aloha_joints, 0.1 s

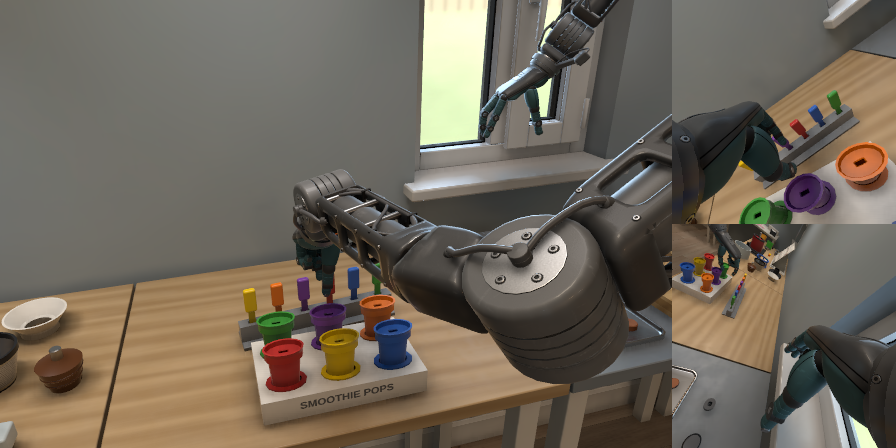R joints 2 139 -39 138 37 4 70, 355 -379 293, 0 0 -100, 91 42 0, 96, tips 15 -12 123, 21 106 124, 4 106 125, -13 107 122. L joints 44 40 -59 89 65 -48 -13, 584 135 136, 4 -3 -100, -64 77 -5, 19, tips 15 -24 124, 15 -72 126, 6 -44 74, -10 -40 66. Torso joints 522. Base. Camera 235 801 568, 40 -83 -40, -91 -42 -4
[0.772, 0.701, -1.025, 1.555, 1.134, -0.844, -0.233, 0.20, 0.015, -0.024, 0.124, 0.015, -0.072, 0.126, 0.006, -0.044, 0.074, -0.010, -0.040, 0.066, 0.042, 2.421, -0.672, 2.416, 0.639, 0.071, 1.223, 1.00, 0.015, -0.012, 0.123, 0.021, 0.106, 0.124, 0.004, 0.106, 0.125, -0.013, 0.107, 0.122, 0.522, 0.000, 0.000, 0.000]

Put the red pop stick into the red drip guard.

[0.823, 0.586, -1.049, 1.499, 1.018, -0.902, -0.102, 0.15, 0.015, -0.026, 0.123, 0.015, -0.066, 0.125, 0.006, -0.043, 0.073, -0.010, -0.040, 0.065, 0.041, 2.420, -0.672, 2.415, 0.638, 0.070, 1.222, 1.00, 0.015, -0.012, 0.123, 0.021, 0.106, 0.124, 0.004, 0.106, 0.125, -0.013, 0.107, 0.122, 0.523, 0.000, 0.000, 0.000]
